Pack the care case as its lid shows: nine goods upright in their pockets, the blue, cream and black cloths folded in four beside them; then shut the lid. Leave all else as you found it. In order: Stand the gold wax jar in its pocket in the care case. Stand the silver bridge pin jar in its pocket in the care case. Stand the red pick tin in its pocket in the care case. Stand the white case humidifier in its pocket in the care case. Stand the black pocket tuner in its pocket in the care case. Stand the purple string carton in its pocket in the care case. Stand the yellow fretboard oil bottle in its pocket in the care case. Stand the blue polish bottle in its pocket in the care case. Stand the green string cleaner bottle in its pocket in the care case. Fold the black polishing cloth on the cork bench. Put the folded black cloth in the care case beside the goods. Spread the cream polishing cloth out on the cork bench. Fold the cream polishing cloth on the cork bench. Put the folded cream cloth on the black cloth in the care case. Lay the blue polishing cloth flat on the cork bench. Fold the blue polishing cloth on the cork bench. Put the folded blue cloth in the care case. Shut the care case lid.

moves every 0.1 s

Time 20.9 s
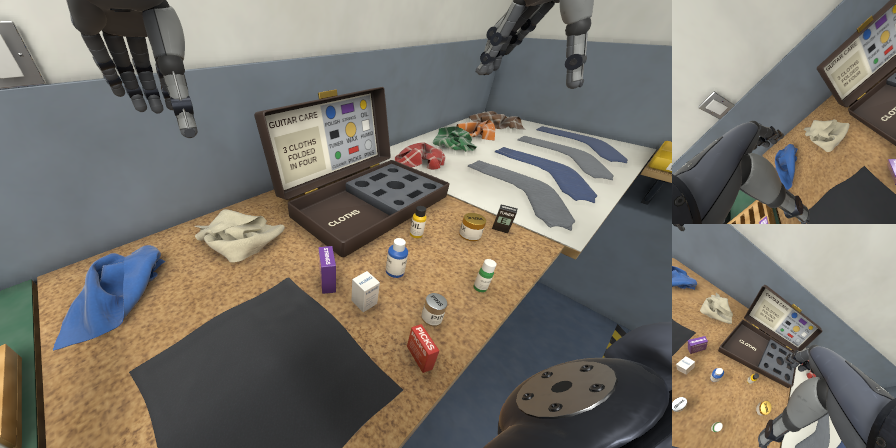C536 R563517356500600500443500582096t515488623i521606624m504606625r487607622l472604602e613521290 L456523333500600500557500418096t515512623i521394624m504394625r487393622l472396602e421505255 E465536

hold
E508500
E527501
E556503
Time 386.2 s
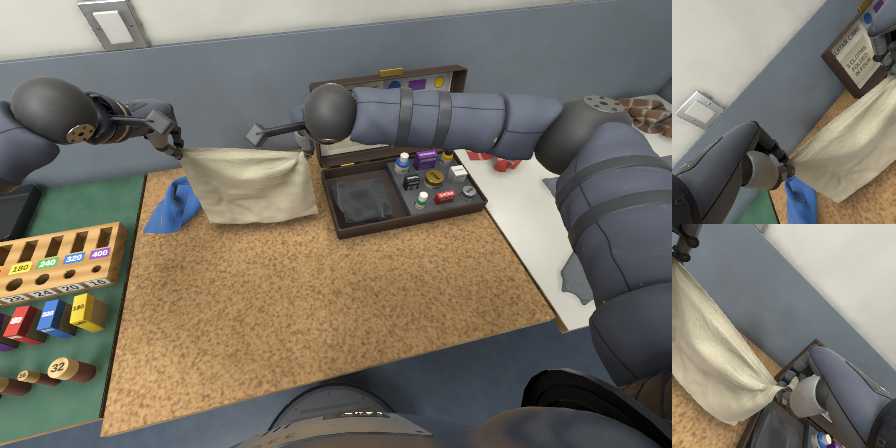C555 R486603365497598518467482593000t514541623i517552624m507545563r490543556l478542551e576559322 L426596357498598518491518402000t516460625i516447626m506455563r490457556l478458551e372564265 E492555

R504516485501500500500e505506498 L501517482501500500500e493502485
R504516485 L501518483501500500500e493501485
R504516485501501499500 L500518483501500500500
R504517484 L501518482501500501500
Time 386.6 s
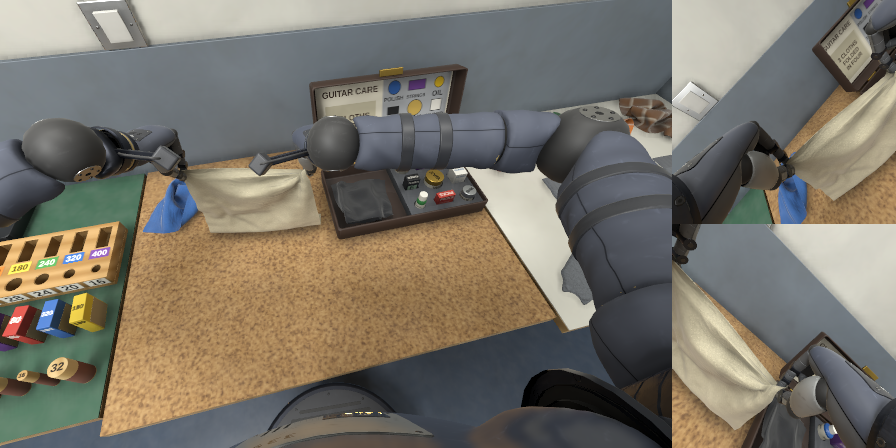C555 R487609359497598519468481593000t514541623i518552624m507545563r490543556l478542551e578562321 L426603350498598519491519402000t516460625i516447626m506455563r490457556l478458551e369565259 E492555

R504517484501500500500 L501517482
R504516485501500500500 L501517482501500500500
R504517485 L501517482
R504517485501501499500 L501518482501500500500
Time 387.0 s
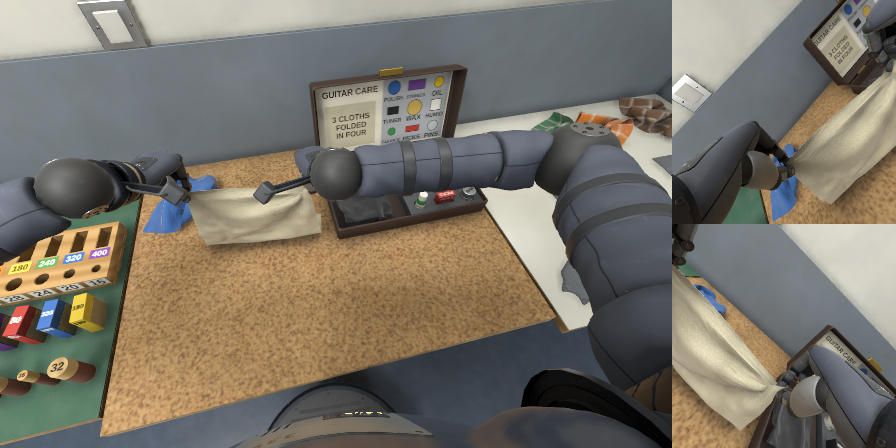C555 R488616352497598520467480592000t514541623i518552624m507545563r490543556l478542551e579567320 L427611343498598520491520402000t516460625i516447626m506455563r490457556l478458551e368567253 E492555

R504516484 L501518482
R503516484501500500500e501509497 L501518481501500500500
R504516484e501508497 L501517481
R504516484e501509497 L501517481501499500500
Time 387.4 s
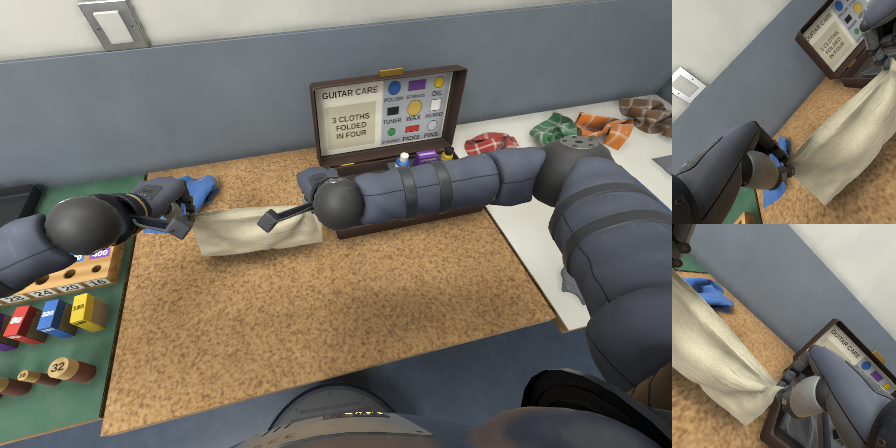C555 R488623346497598522467478592000t514541623i517552624m507545563r490543556l478542551e579571319 L428618335498598522491521403000t516460625i516447626m506455563r490457556l478458551e366569248 E492555

R504516483501501500500e500511497 L501517482
R504516484 L501517482501500500500
R504516484 L501517481
R504516484501500499500 L502517481
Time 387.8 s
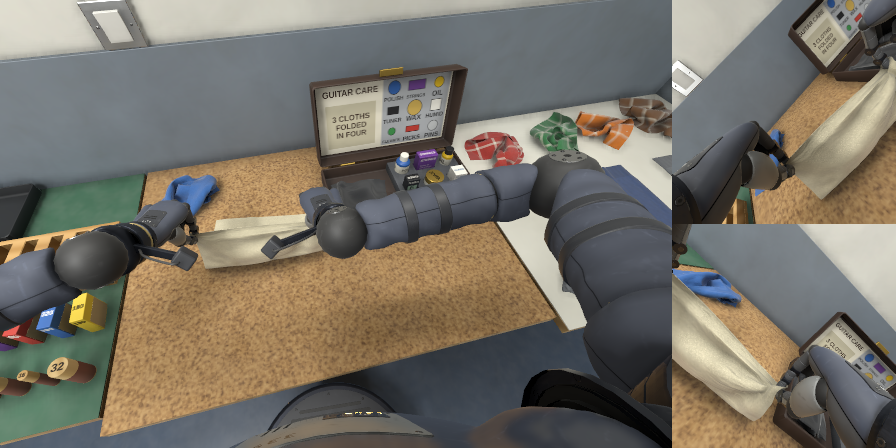C555 R489630339497597523468477592000t514541623i518552624m507545563r490543556l478542551e579576318 L429626328498597523491522403000t516460625i516447626m506455563r490457556l478458551e366570243 E492555

R504516484 L501517481501500501500
R503516484 L501517482
R503515484 L501517481
R504515484501501500500 L501517481
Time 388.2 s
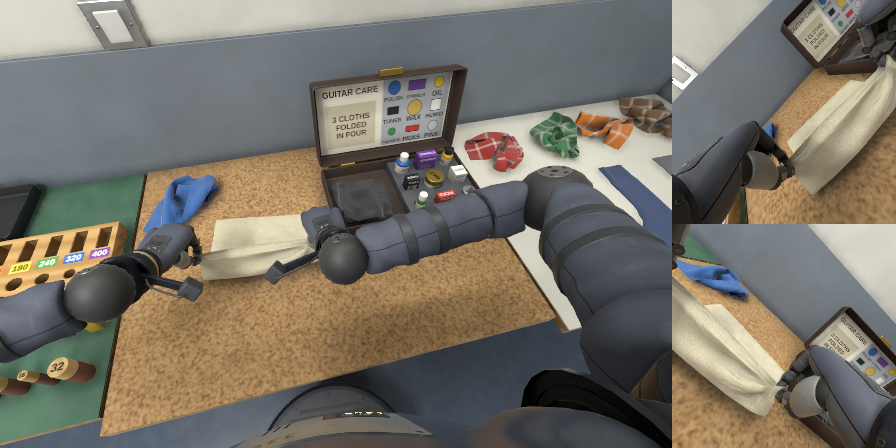C555 R490636332497597524467477592000t514541623i518552624m507545563r490543556l478542551e578581316 L430633320497597524490523403000t516460625i516447626m506455563r490457556l478458551e365572239 E492555

R504515484e499510496 L501516481
R504514483502500500500e498509496 L502515481
R504514483 L502515480
R504514483 L501516480
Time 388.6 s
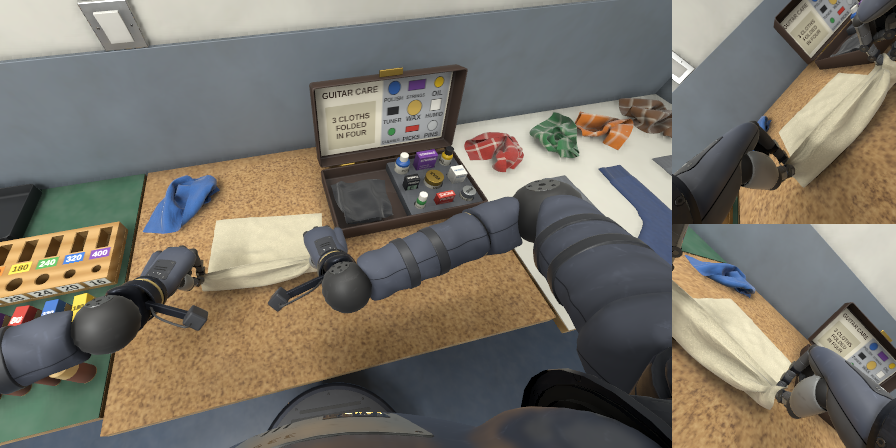C555 R491642325496597526467475591000t514541623i518552624m507545563r490543556l478542551e578586314 L431640313497597524490523403000t516460625i516447626m506455563r490457556l478458551e365573235 E492555

R504514484501501500500 L501516480
R504514484 L501515480
R504513483501500500500 L501514480
R504511482e497509495 L502513479
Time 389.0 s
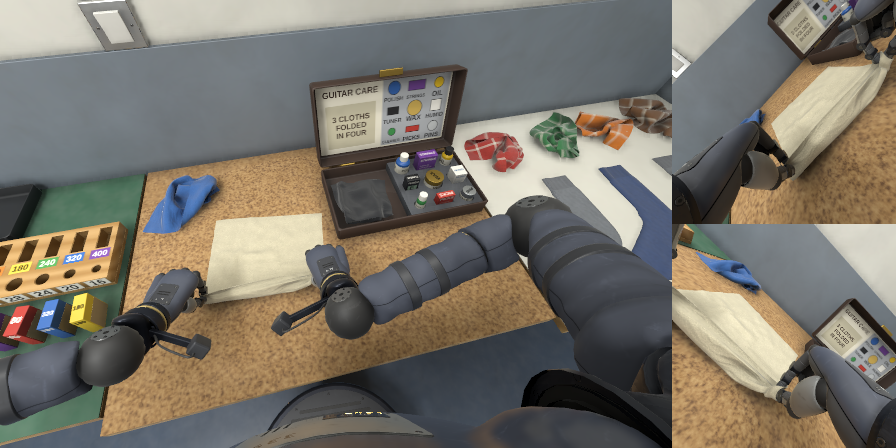C555 R492648318496596527467473591000t514541623i518552624m507545563r490543556l478542551e577592311 L432647304497597524490523403000t516460625i516447626m506455563r490457556l478458551e366575232 E492555

R504510481e496509495 L502512478
R504508481e496509495 L501510478
R504506485 L501508481500499500500
R503504489 L501505486
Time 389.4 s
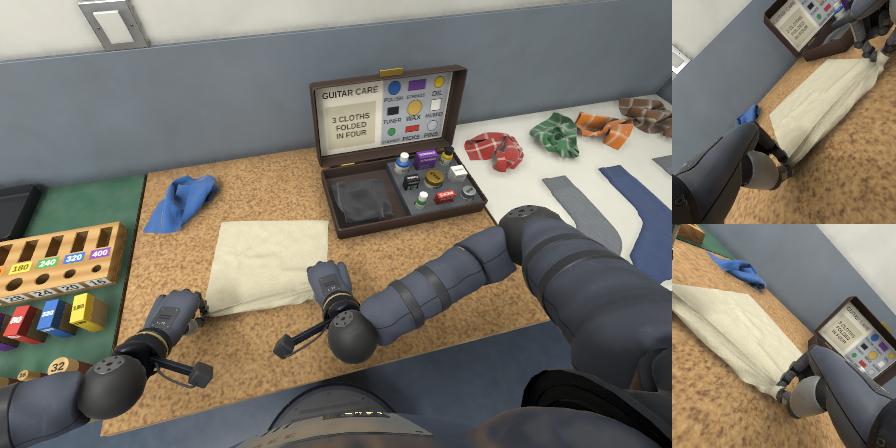C555 R493651311496596527467473591000t514541623i518552624m507545563r490543556l478542551e576595309 L433651296497597524491524403000t516460625i516447626m506455563r490457556l478458551e366576229 E492555

R502502494 L500502492
R502501498 L499500497500500500500
hold
hold
R502500498501500499500 L499500499
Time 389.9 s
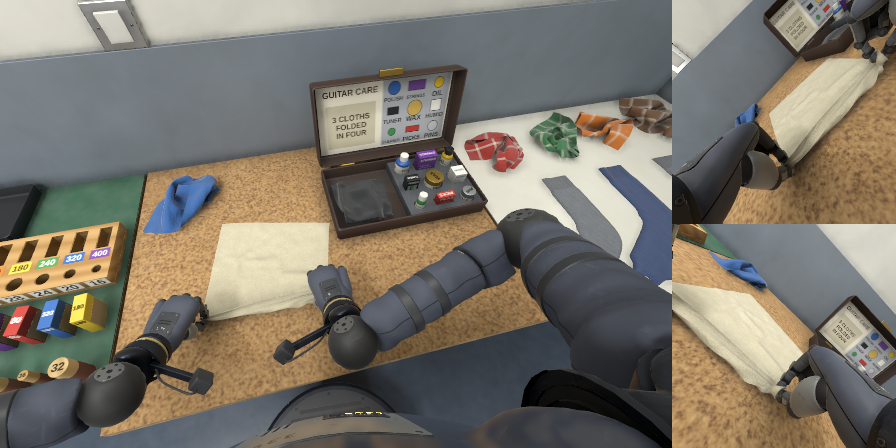C555 R493652310496596527467473591000t514541623i518552624m507545563r490543556l478542551e575596308 L433651295497597524491524403000t516460625i516447626m506455563r490457556l478458551e366576228 E492555

R502500494 L499500497
R502500489501499499500 L499500495
R502500486 L499499495
R502500484501498499500 L499499494
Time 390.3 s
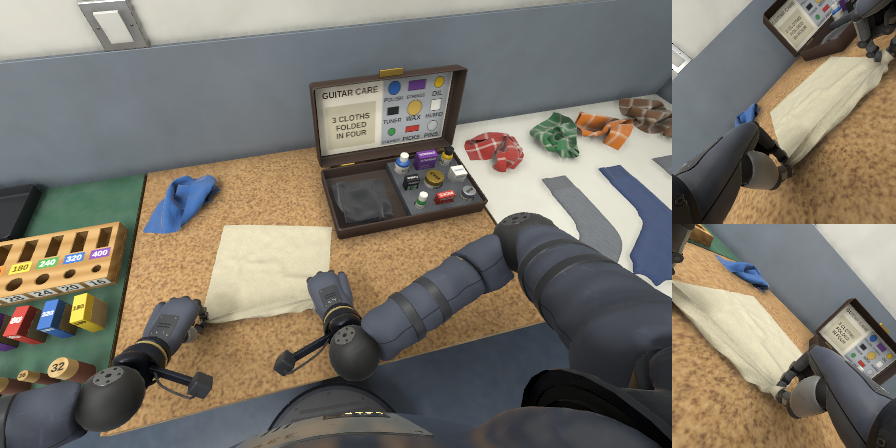C555 R493652306496596528466472590000t514541623i517552624m507545563r490543556l478542551e574598307 L433651294497597524491524403000t516460625i516447626m506455563r490457556l478458551e366575227 E492555

R503500484502498499500e496504498 L500499494
R502500485502498500500e495503499 L500500494
R502500485501498500500 L500500495
R501500487 L500499496
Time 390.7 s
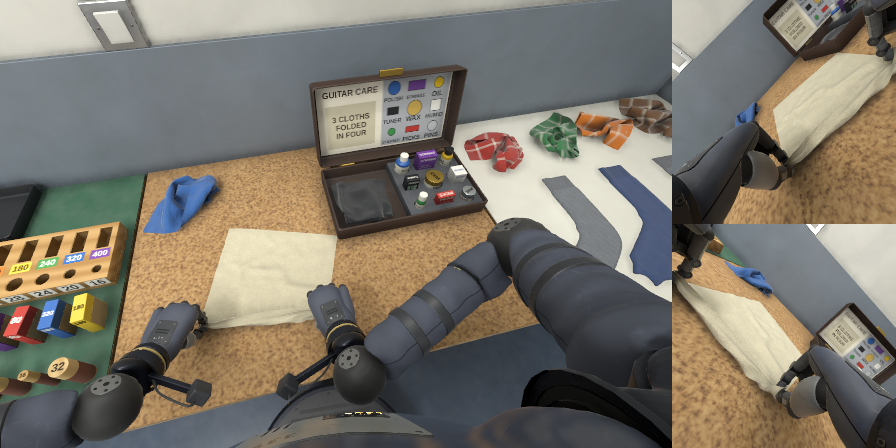C555 R494652300496595530463470588000t514541623i517552624m507545563r490543556l478542551e573600306 L433651291497597524491523403000t516460625i516447626m506455563r490457556l478458551e365575226 E492555

R501500491501499499500 L500499497
hold
R501500499
hold
hold
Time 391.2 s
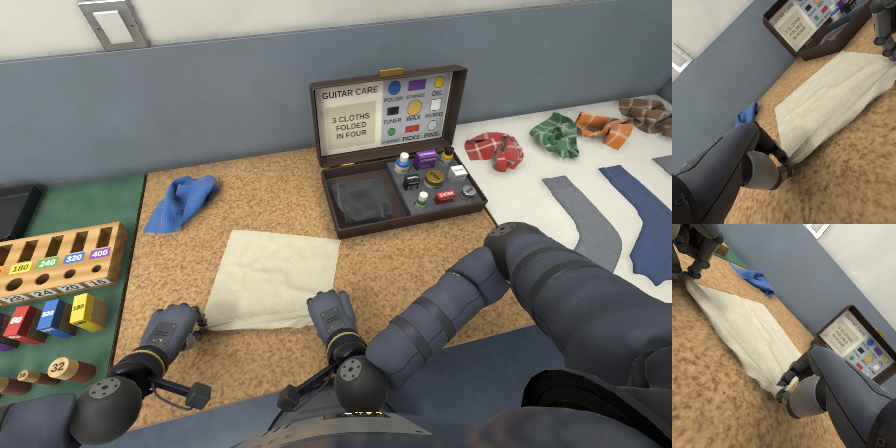C555 R494652297496595531462470587000t514541623i517552624m507545563r490543556l478542551e572601306 L433651291497597524491523403000t516460625i516447626m506455563r490457556l478458551e365575226 E492555

R501499499t505526488i504476487m500500501r500500501l500500501 L499499498t503468484i507530483m500500501r500500501
R501498498t503513495i502488494m500500502r500499502l501498504 L499498497t501481492i504518492m500501505r500501504l501501503
R501498497t502498500i499503500m500499506r500499505l501498506 L500497497t499500498i500499498m500500506r500502509l501503505
R501498497t501492502i498508502m500499510r500498505l501498507 L500497497t499503500i500497500m500501506r500501506l500502504
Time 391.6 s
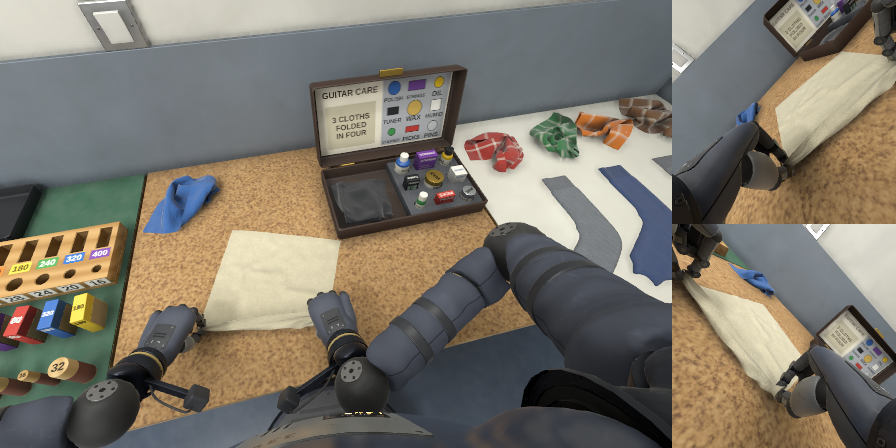C555 R494651297496595531462470587000t514541623i518553624m507545565r490542559l479540554e572601306 L433650290497597524491523403000t516460624i516446626m506456567r490459560l479460554e365574226 E492555

R502498497t501487502i496512502m500499508 L500497497t499511500i499490500
R501497497t501490501m500499504r500500502l500499503 L500498497t498509500i499492500m500500502r500500502l500500502
R501497497t500492500i499508500m500500502r500500502 L500498497t499510500i499490500m500500502
R501497497t500498500i500502500r500500502 L500497497t500502500i500497500m500500502r500500502
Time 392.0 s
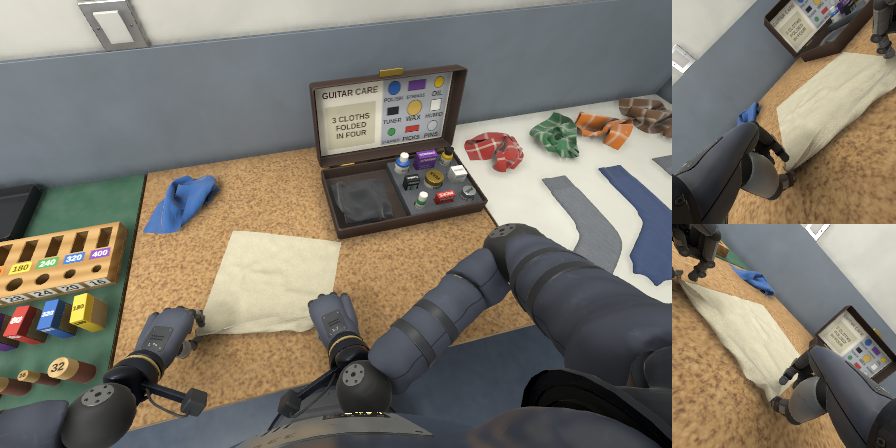C555 R495650296496595531462470587010t515529624i515565626m507543573r490541563l479539559e572602305 L433650289497597524491524403008t515470624i515437625m507456571r490459564l478461557e365573225 E492555

R501498497t500495500i500505500r500500502 L500497497t500506500i499494500m500500502r500500502l501500502
R501498497r500500502 L500498497i500496500m500500502
Rt500497500
Rr500499501 Lm500500501
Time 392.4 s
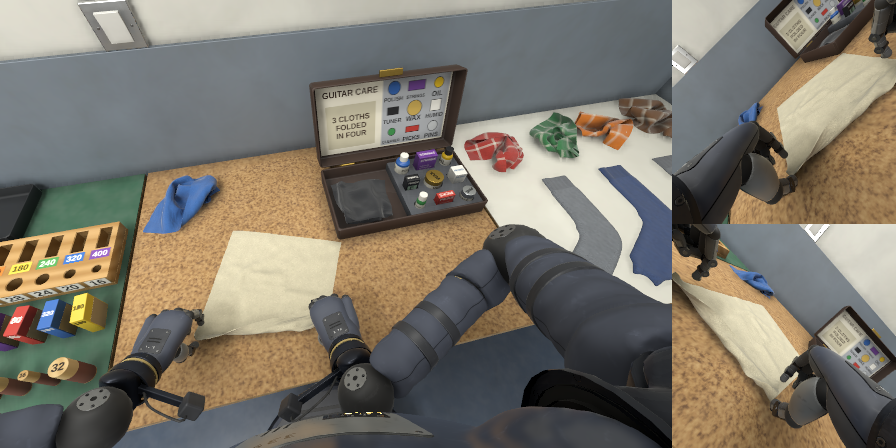C555 R495649295496595531462470587017t515525624i515569626m507544574r490541565l479539559e572602305 L433649287497597524491524403016t515475624i515432625m507456573r490459566l479461559e365572224 E492555

Rr500499501
hold
hold
hold
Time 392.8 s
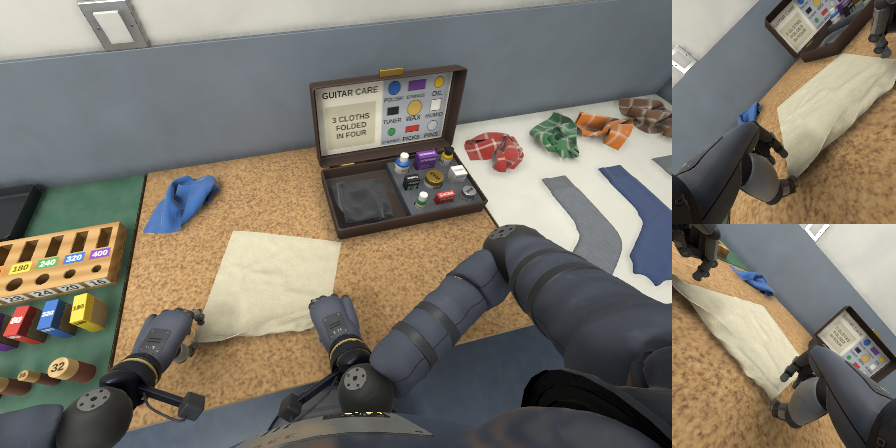C555 R495649295496595531462470587017t515524624i515569626m507544574r490540566l479539559e572602305 L433649287497597524491523403017t515475624i515431625m507456574r490459566l479461559e365572224 E492555

hold
hold
hold
R500496504497501500500 L500495503498501500500i500499500
R500491508493502500500t500499500i500501500 L500490508495501500500t501501500
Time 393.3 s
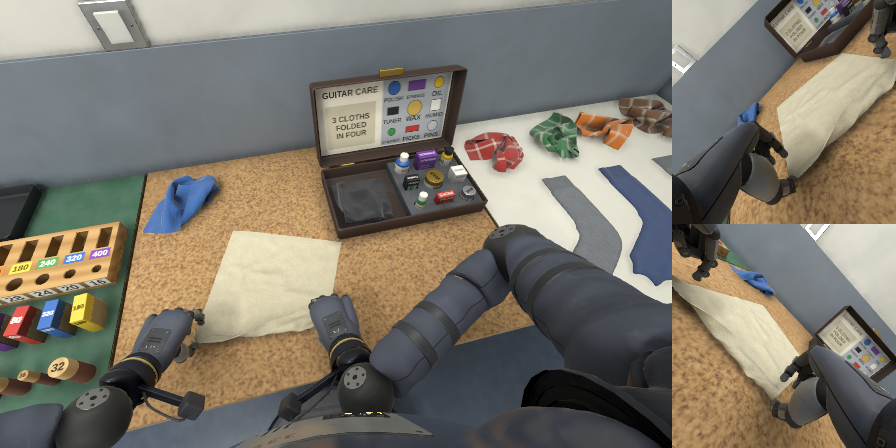C555 R495649295496595530462471588017t515524624i515569626m507544574r490540566l479539559e572602305 L433648288497597523491522403017t515476624i515431625m507456574r490459566l479461559e364571224 E492555

R500486513490504500500e507488508 L499485513492502500500
R499483516488506500500e506486509 L499483516491503499500t500502500i499498500
R498487516490507500500 L501487521493503499500
R499494514493508500500 L503494524495503499500t500502500i500498500
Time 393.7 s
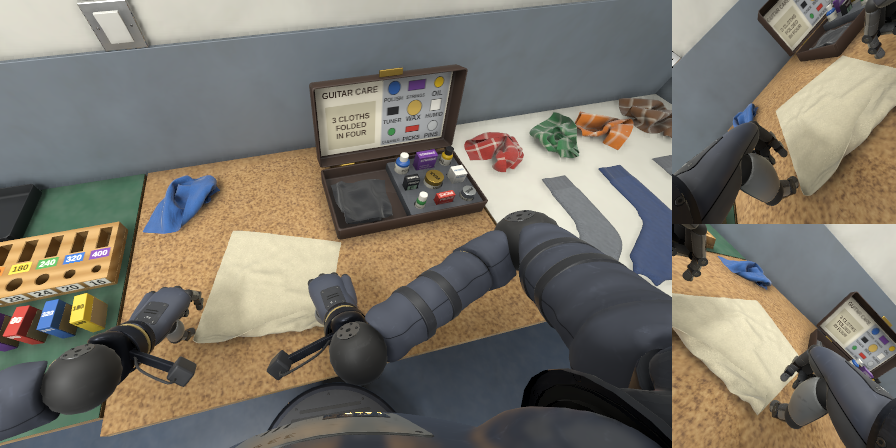C555 R495643300498599515469485594018t515523624i515570626m507544574r490540566l479539559e575597308 L433642294498599512487512401020t515477624i515429625m507456574r490459566l479461559e364568227 E492555

R500498512495508500500 L504499526496503500500
R499498512495508500500t500499500 L504499527496503500500t500502500i500498500e502507521
R499498513495509500500 L504499527496503500500
R499499513496509500500 L504499527496503500500t500502500i500498500
